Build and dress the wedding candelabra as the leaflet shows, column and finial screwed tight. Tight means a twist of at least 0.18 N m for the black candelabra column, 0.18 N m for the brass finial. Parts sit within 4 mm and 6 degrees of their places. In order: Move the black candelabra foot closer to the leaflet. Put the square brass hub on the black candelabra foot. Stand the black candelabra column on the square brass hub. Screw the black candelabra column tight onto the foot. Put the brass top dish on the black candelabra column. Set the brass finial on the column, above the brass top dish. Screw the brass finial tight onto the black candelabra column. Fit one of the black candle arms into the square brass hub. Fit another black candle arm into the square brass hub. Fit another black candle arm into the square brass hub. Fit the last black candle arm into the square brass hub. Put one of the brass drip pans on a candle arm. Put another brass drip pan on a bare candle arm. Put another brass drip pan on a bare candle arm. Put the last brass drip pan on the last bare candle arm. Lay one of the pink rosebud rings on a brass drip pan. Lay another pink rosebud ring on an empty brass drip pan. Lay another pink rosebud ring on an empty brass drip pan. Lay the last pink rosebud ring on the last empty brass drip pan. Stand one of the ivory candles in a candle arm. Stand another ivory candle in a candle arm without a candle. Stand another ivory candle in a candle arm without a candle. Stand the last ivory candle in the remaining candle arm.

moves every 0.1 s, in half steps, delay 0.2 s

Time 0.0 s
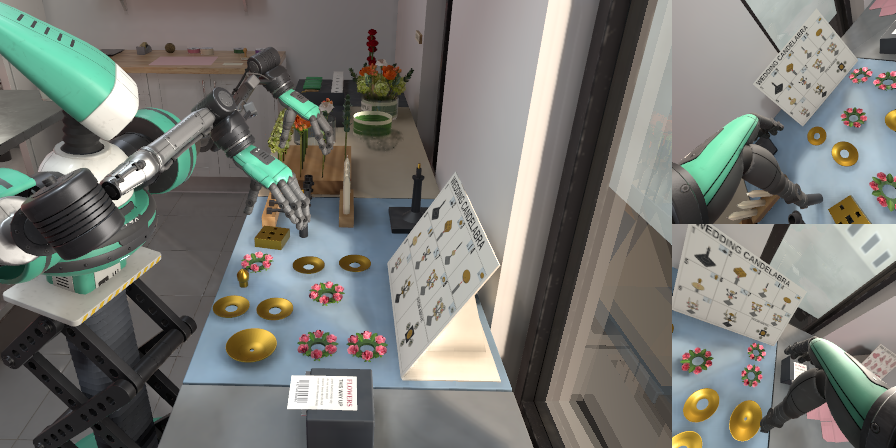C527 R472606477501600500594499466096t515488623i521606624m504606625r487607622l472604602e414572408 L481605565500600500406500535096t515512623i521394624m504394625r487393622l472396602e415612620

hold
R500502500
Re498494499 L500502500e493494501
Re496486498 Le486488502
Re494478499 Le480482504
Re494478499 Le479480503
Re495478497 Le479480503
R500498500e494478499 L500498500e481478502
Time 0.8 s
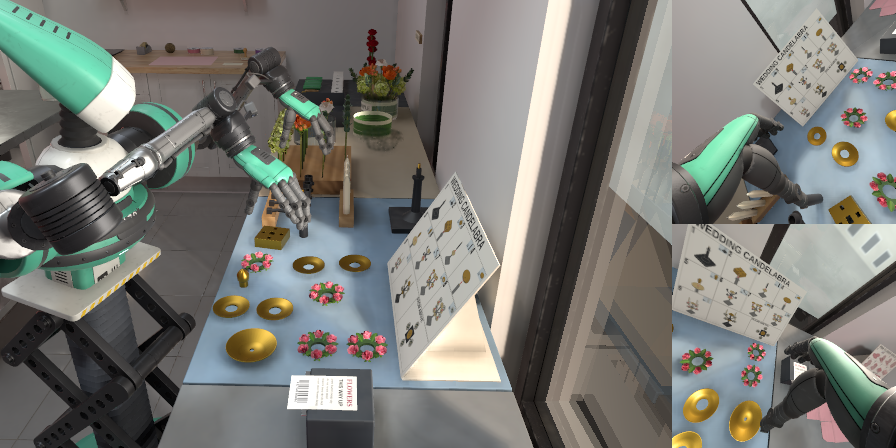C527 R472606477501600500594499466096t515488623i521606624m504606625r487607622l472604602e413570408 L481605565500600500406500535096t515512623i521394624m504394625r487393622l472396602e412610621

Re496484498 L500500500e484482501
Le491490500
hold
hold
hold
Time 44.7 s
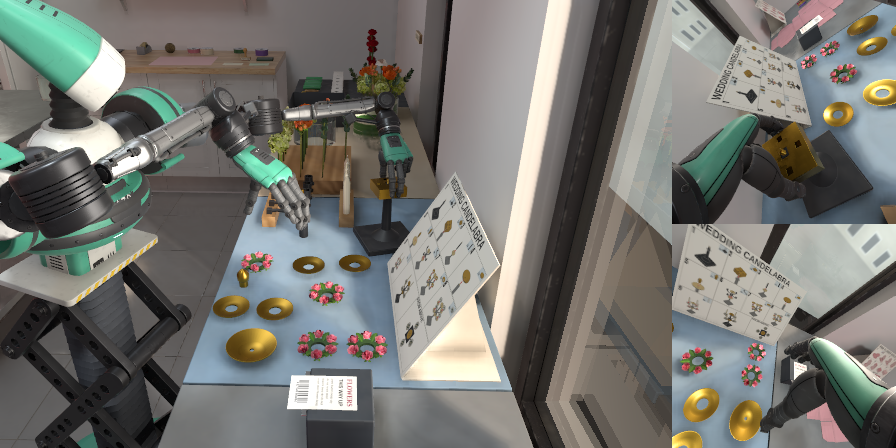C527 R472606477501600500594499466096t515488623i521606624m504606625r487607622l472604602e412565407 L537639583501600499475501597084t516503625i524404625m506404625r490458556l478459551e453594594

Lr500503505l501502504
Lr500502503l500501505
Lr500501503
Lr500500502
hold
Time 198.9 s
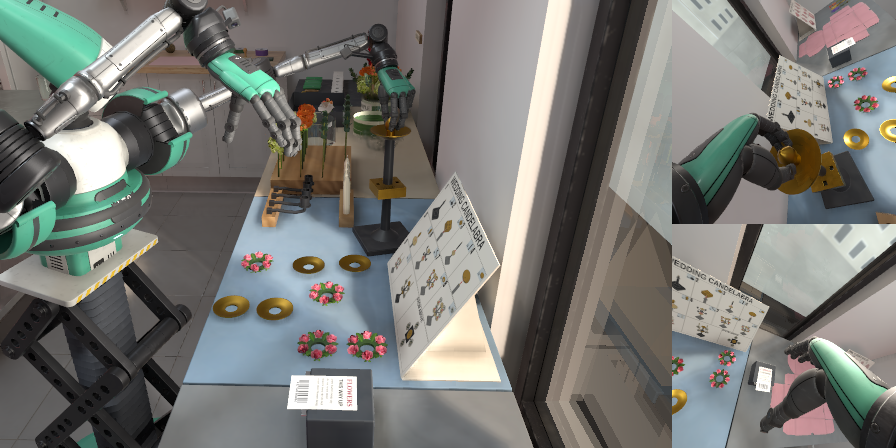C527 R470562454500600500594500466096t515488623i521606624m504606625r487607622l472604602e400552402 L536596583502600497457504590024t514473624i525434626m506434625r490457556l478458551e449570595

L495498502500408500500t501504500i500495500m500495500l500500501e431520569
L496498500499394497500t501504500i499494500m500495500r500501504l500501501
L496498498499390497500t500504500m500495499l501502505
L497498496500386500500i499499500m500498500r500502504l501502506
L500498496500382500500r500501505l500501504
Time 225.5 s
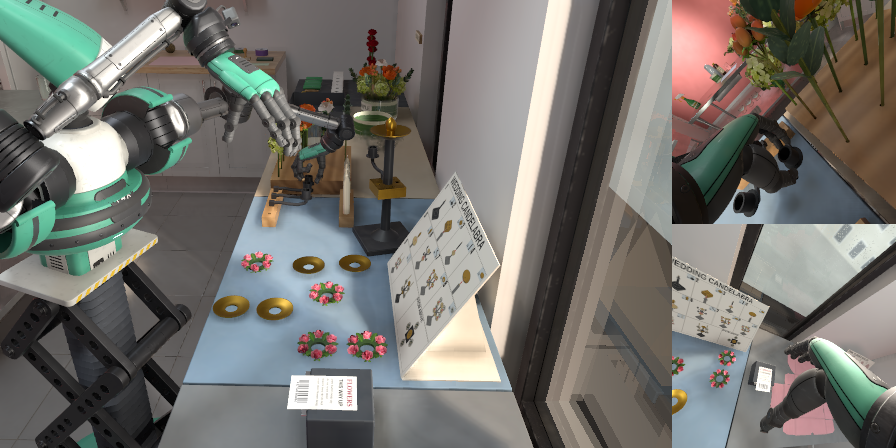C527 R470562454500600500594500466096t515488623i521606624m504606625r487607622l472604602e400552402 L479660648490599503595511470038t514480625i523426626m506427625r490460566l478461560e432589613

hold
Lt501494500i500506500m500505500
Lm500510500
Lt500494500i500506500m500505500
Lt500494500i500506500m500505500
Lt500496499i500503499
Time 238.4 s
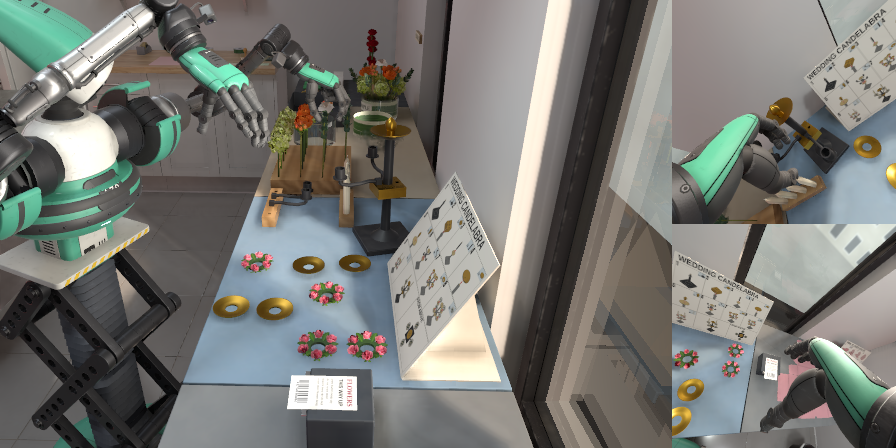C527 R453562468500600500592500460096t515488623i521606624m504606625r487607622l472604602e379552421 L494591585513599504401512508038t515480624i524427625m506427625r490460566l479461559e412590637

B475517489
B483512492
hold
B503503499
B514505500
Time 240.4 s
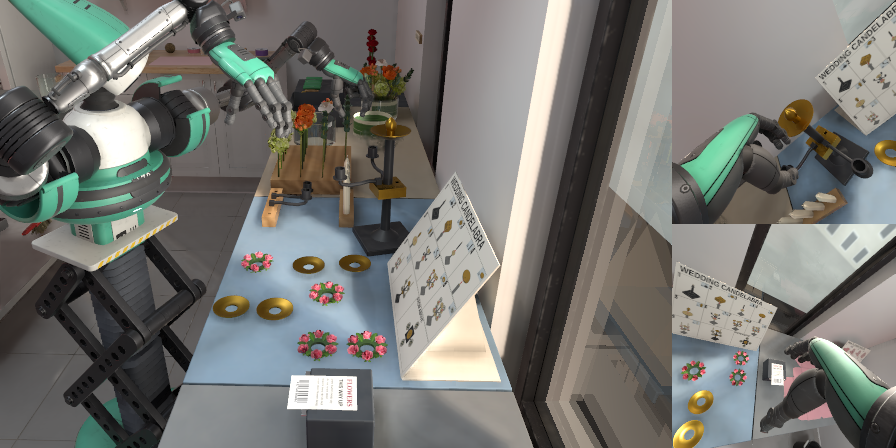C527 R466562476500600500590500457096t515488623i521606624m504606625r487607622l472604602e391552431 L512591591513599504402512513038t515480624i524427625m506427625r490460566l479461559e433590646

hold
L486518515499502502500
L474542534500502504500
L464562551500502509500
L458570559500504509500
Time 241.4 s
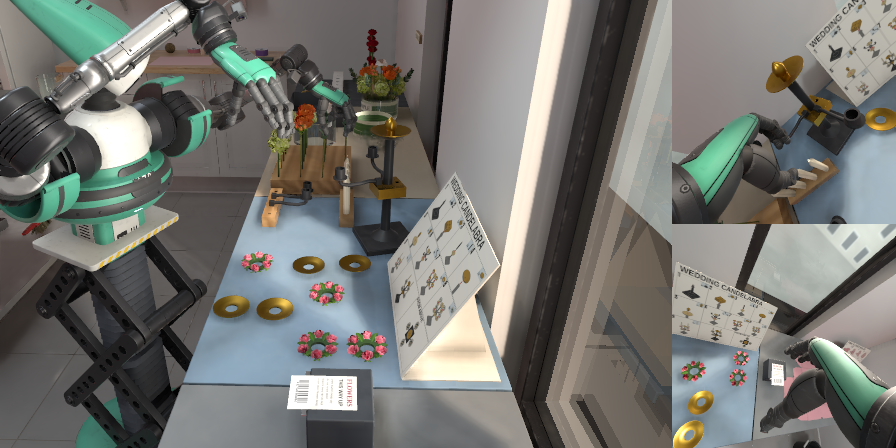C527 R466562476500600500590500457096t515488623i521606624m504606625r487607622l472604602e392552431 L499612608504600502401504517038t515480624i524427625m506427625r490460566l479461559e411611650

L456578558500504509500e423544485
L456578558499504511500e428536483
L457578557499504511500e432530480
L458582555502504510500
L461582552502504510500e434492490
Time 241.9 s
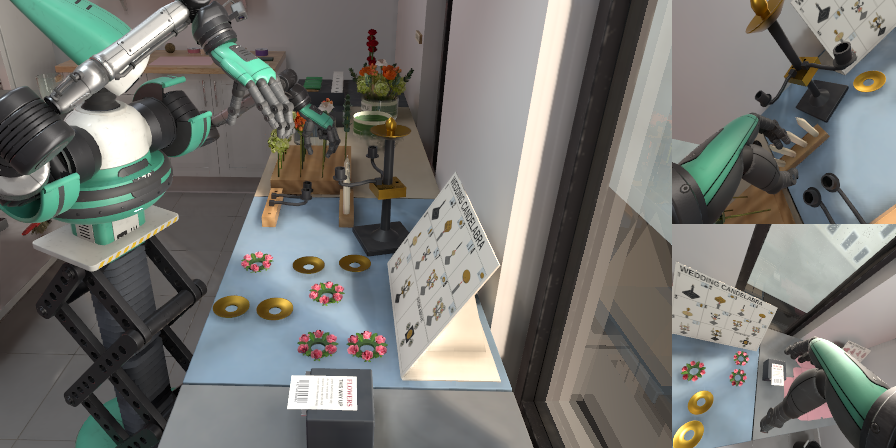C527 R466562476500600500590500457096t515488623i521606624m504606625r487607622l472604602e392552431 L488630622497600502402496521038t515480624i524427625m506427625r490460566l479461559e395621647

L468574542500504509500e443464503
L477562529499502506500e455452509
L488538514
hold
hold
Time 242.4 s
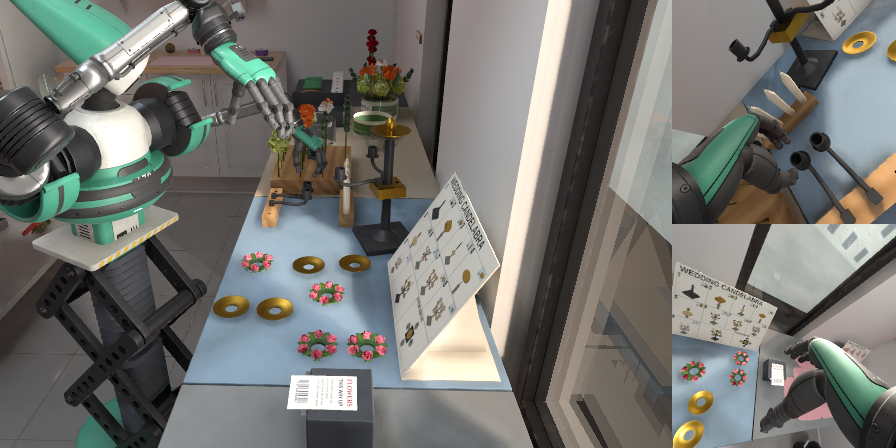C527 R466562476500600500590500457096t515488623i521606624m504606625r487607622l472604602e392552431 L478650634489599502404489524038t515480624i524427625m506427625r490460566l479461559e380617645

hold
hold
hold
L503518499e499482506
L505534498e500474509
L504540497e499466511
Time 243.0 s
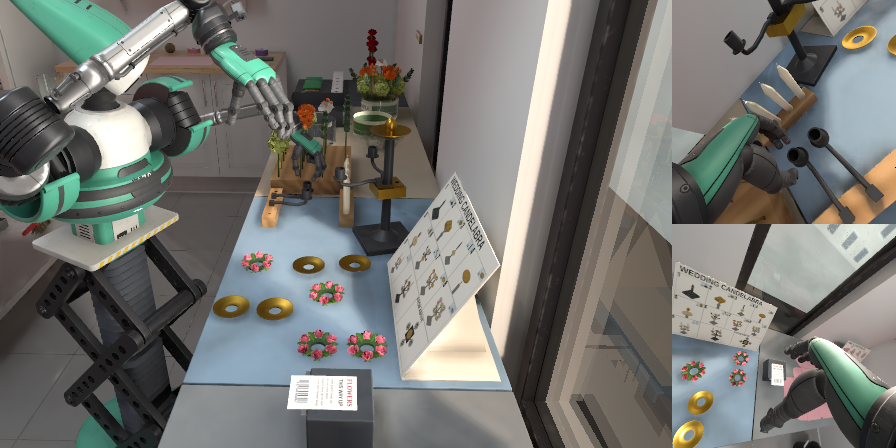C527 R466562476500600500590500457096t515488623i521606624m504606625r487607622l472604602e391552431 L478652634489599502403489524038t515480624i524427625m506427625r490460566l479461559e379616645

L501534498500500500500e497466510
L500520500
L500506500
hold
hold
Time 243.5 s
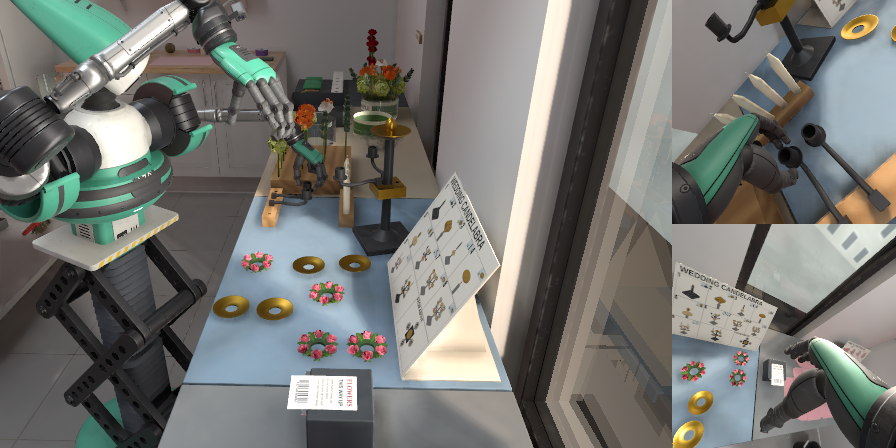C527 R466562476500600500590500457096t515488623i521606624m504606625r487607622l472604602e391552431 L479660634488599502404488524038t515480624i524427625m506427625r490460566l479461559e378609648

Lt500495500i500505500m500505500
Lt500490500m500510500
Li500505500m500506500
Lt500496500i500505500m500505500
Lt500502500i500505500m500502500
Lt501493498i499503499m500504499r500500499
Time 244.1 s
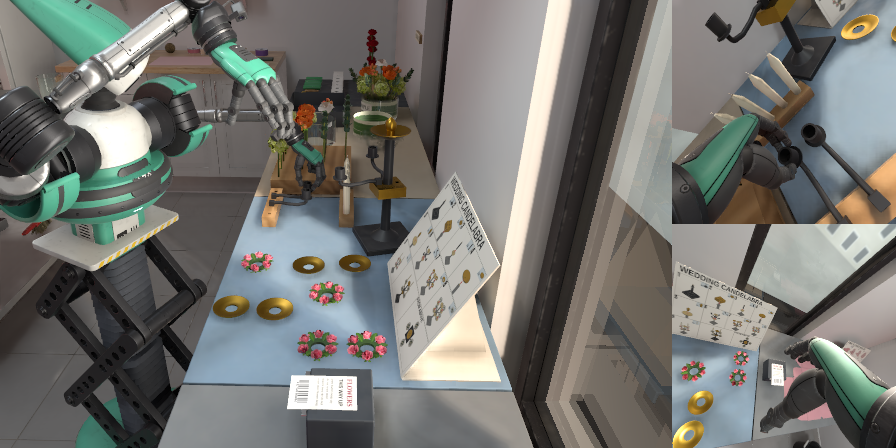C527 R466562476500600500590500457096t515488623i521606624m504606625r487607622l472604602e391552431 L479660634489599502403488523024t515472624i524433625m506435625r490460566l479461559e378609648

L500500500t502480494i499508497m500508496r500500497l500500498
Lt503470488i498513495m500513494
Lt503472489r500500497l501500497
Lt503472489i498513495m499514494r500500497
Lt502474490i498513496l501499498
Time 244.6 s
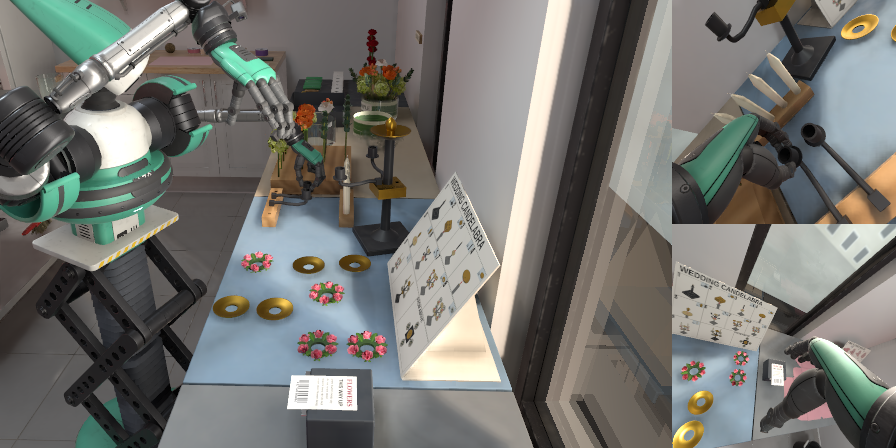C527 R466562476500600500590500457096t515488623i521606624m504606625r487607622l472604602e391552431 L478660634489599502403489524018t515470624i524436625m507436624r490460563l479461557e378609648

Lt502475491i498512496m499513495r500500497l500500498
Lt502477492i498510497m500511496l500500498
Lt502479493i499509497m500510496r500500497l500500498
Lt502481494i499508498m500509496l500499498
L502498501t501483495m500509497r500499498l500499498
Lt501484495i499507498m500508497r500499498l500499498
hold
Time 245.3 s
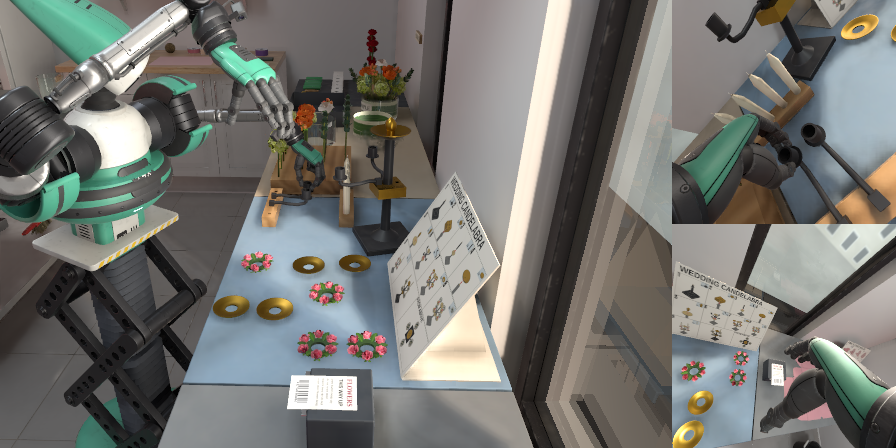C527 R466562476500600500590500457096t515488623i521606624m504606625r487607622l472604602e391552431 L479660634489599502404488524019t515471624i524436625m506437625r490459558l479459552e378609648

Lt501484495i499506498m500507497r499499499l500499499
Lt501485495
L500496500t501486496r499499499
L500482500t501485496r500498499e502482505
L502462496500502500500t501483495e504464511
L507438486500506500500t501482495i499507498m500508497e514468512
L514418471500512500500e525480512
L523412453500522500500e544486515
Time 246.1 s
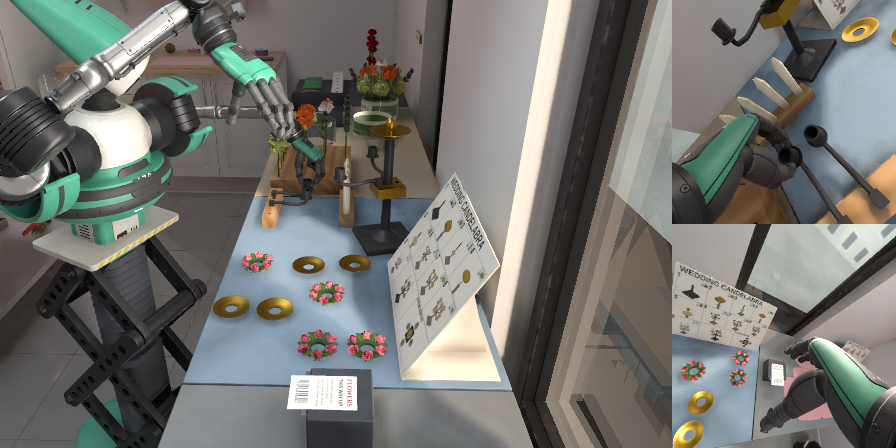C527 R467562476500600500590500457096t515488623i521606624m504606625r487607622l472604602e392552431 L479655634489599502404488524019t515471624i524436625m506437625r490457556l478458551e379604649

L529416436499534502500t501484495e563488517
L532412426499546502500e576486517
L531418424499554502500t501485496i498506499m499507497e587488514
L530418421500558500500
L531420419500562500500t501486496
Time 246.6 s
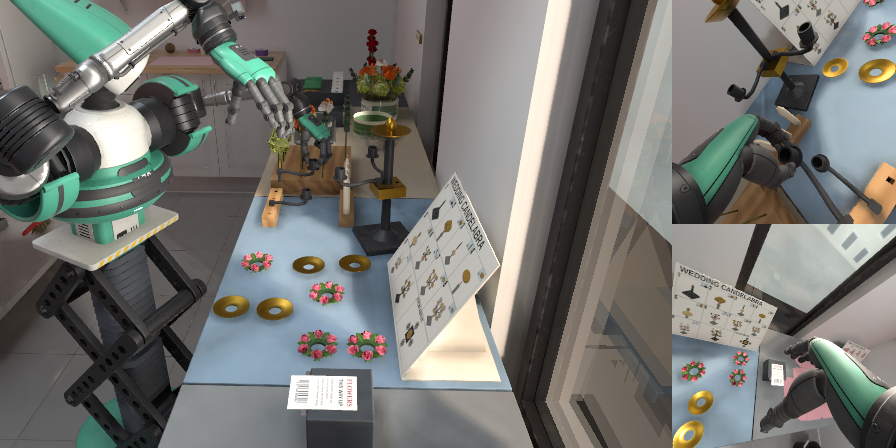C527 R466562476500600500590500457096t515488623i521606624m504606625r487607622l472604602e391552431 L485635621489599505412488546019t515470624i524436625m506437625r490457556l478458551e391601652

L531424415498566499500m500507497
L533428414497566501500t501487496
L539436412499564502500t501488496i500506498
L545446408500562500500m500506498
L551456405500556500500t500488497
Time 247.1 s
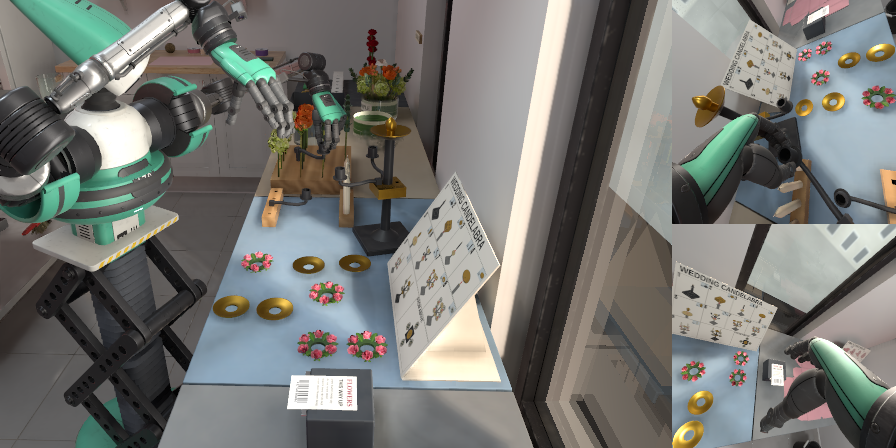C527 R466562476500600500590500457096t515488623i521606624m504606625r487607622l472604602e392552431 L494613598494599510455489589019t515470624i523435625m506437625r490457556l478458551e424592650

L556466403500546500500t500486496
L565478405498530499500t500484495i499507498m500508497
L567488408498516499500e579464430
L573496411t501483495i498508498m500509497e572466426
L578502414t501484495e566470421
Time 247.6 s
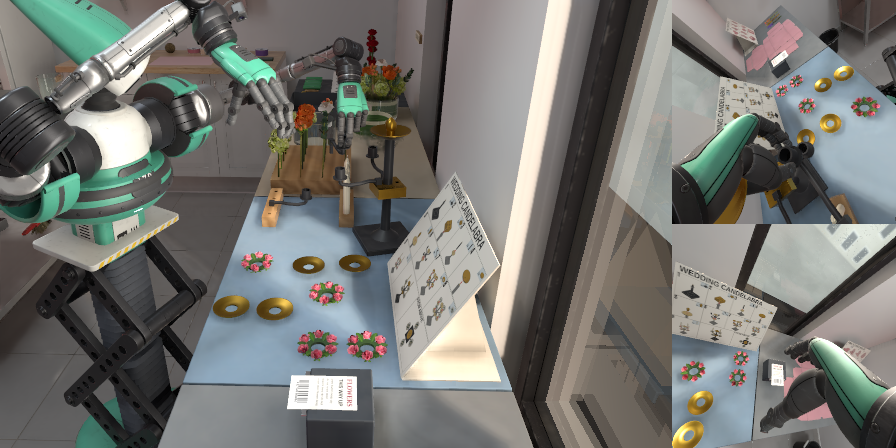C527 R467562476500600500590500457096t515488623i521606624m504606625r487607622l472604602e392552431 L508604576498599511493489599019t515470624i524436625m506437625r490457556l478458551e446583638

L581512417
L582518420
L584526423500500500500t501485496i499507498m500508497
L586532433t501486496
L578540454i499506498
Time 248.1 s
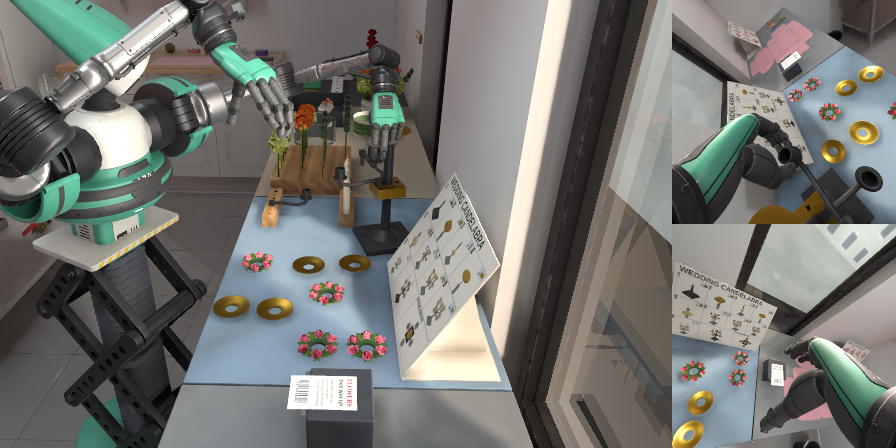C527 R467562476500600500590500457096t515488623i521606624m504606625r487607622l472604602e392552431 L528605554498599511495489599019t515470624i523436625m506437625r490457556l478458551e464577616

L564544474499498497500t501487496m500507497
L538530492
hold
Lt501486496
Lt501485496m500508497
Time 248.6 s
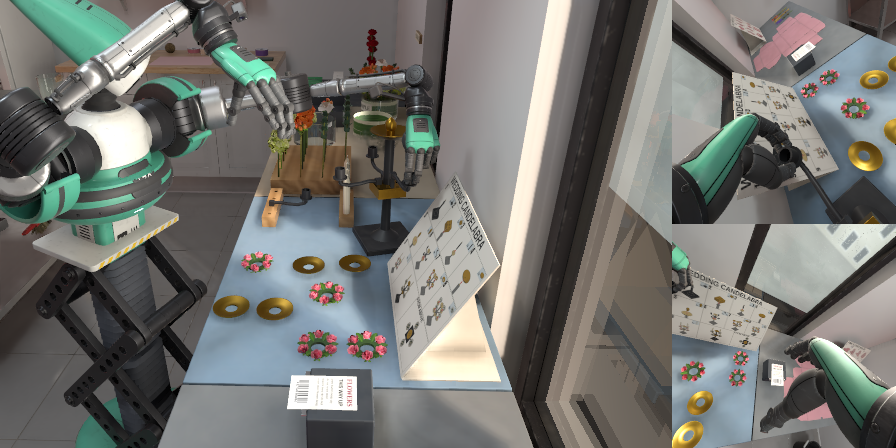C527 R467562476500600500590500457096t515488623i521606624m504606625r487607622l472604602e392552431 L545615543498599511496489599019t515471624i523436625m506437625r490457556l478458551e472578590

Lt501484495i499507498
hold
Lt501484496
hold
hold
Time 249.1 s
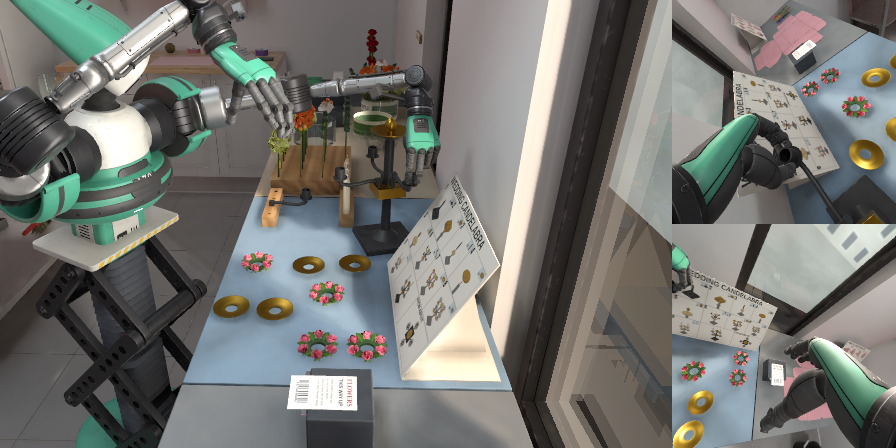C527 R467562476500600500590500457096t515488623i521606624m504606625r487607622l472604602e392552431 L545615544498599511495489599019t515471624i523436625m506437625r490457556l478458551e472578591

hold
Lt501486496i499505499m500507497
Lt501487496
Lt501488497m500506498
L497498501t500489497i500505499
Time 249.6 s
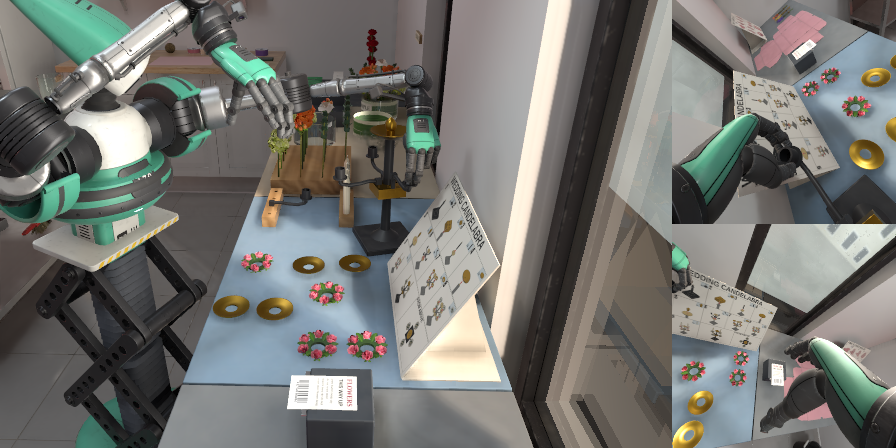C527 R467562476500600500590500457096t515488623i521606624m504606625r487607622l472604602e392552431 L545615544498599511495489599019t515471624i523436625m506437625r490457556l478458551e472578591

hold
Lt500490498i500504499
L500500504t500491498m500506498
L499500515502500501500i499503499m500505498
L499500524t500492498m500504498
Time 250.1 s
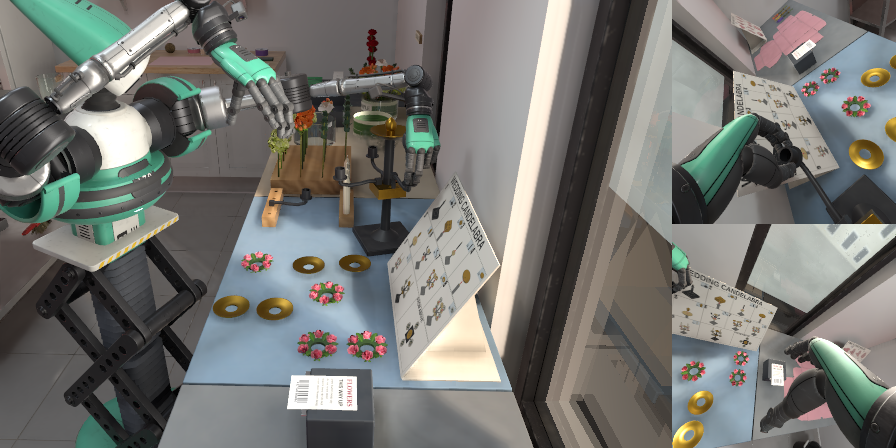C527 R467562476500600500590500457096t515488623i521606624m504606625r487607622l472604602e392552431 L545614544498599511495489599020t515471625i524436625m506437625r490457556l478458551e472578592

L500500527504498502500t500493498i499502499
L500504522r500501501l500500501
L500508513t500492498
L500510504t500489497i499504499m500506498
L500508500t501485496i499506499m499507498r500499500
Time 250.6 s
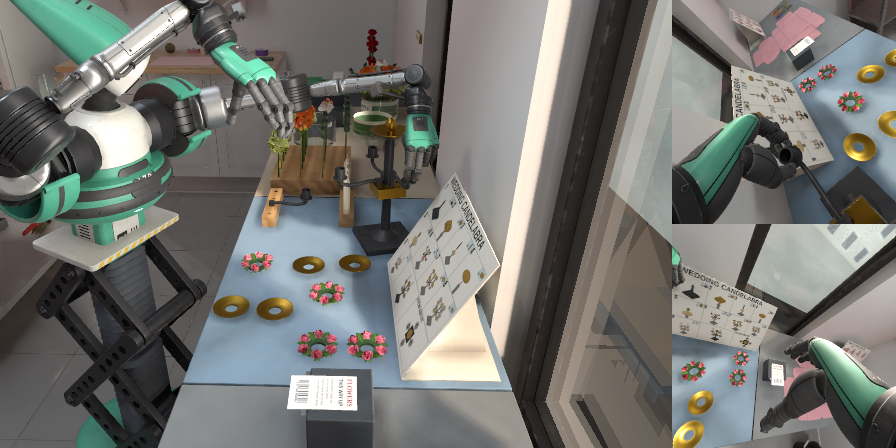C527 R467562476500600500590500457096t515488623i521606624m504606625r487607622l472604602e392552431 L545616550497599513494487599020t515471624i524435625m506437625r490458557l478458552e472579594

L500506500m499508497l501500499
L500506500r500499499
L497504501t501487496m500507497
L497504501t500488497
L499506502t500489497i499505499m500506498e502496501
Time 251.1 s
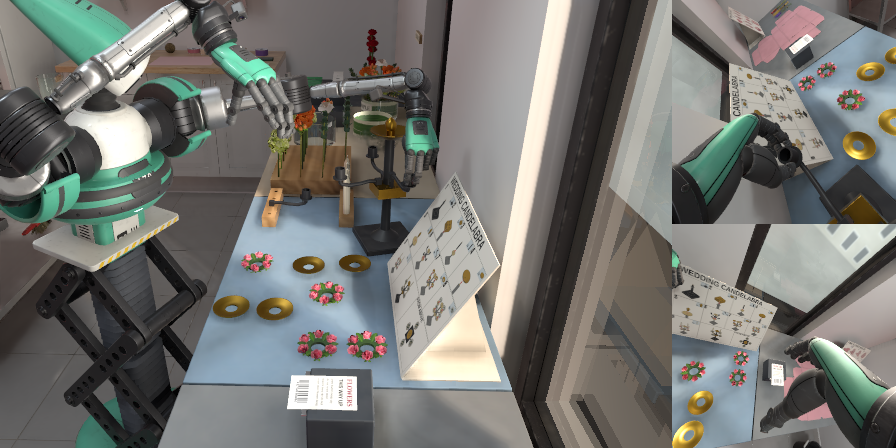C527 R467562476500600500590500457096t515488623i521606624m504606625r487607622l472604602e392552431 L545618550497599513494487599019t515470624i524435626m506437625r490457556l479458551e472580595

L499508502t500490497e501498503
L499506502t500491497i500504498m500505498e500496504
L498508504t500491498i500504499e498506508
L498504504t500491498i500503499e502504505
Lt500488497i499504499m500506498e501500503
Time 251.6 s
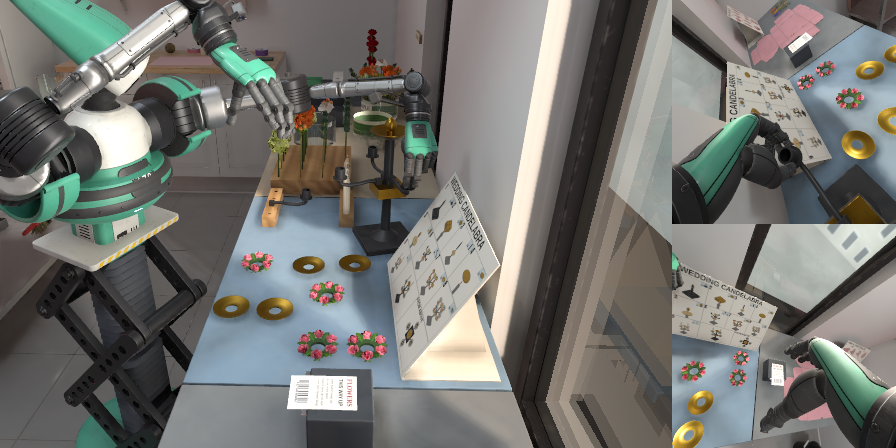C527 R467562476500600500590500457096t515488623i521606624m504606625r487607622l472604602e392552431 L545620550497599513494487599020t515471624i524436625m506437625r490457556l479458551e472580595

Lt500487496i499505498
L500498500i499505499
Lt500488497
Lt501487497i499505499m500507498
hold
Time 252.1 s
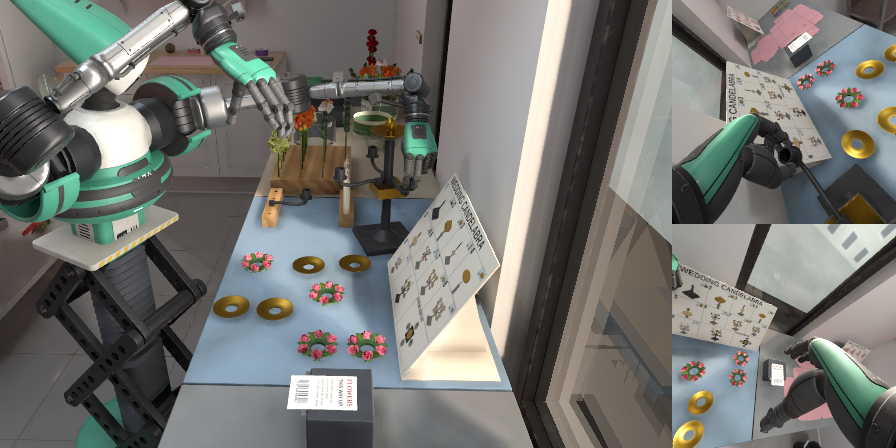C527 R467562476500600500590500457096t515488623i521606624m504606625r487607622l472604602e391552431 L545620550497599512494487599019t515471624i524435625m506437625r490457556l479458551e471580596

Lt500489497
L497506501t500490497i499504499m500505498
L496514503t500492498i500502499
L498518504t500493498m500504498
L500516504r500500501l500500501
Lt500492498i499504499m500505498
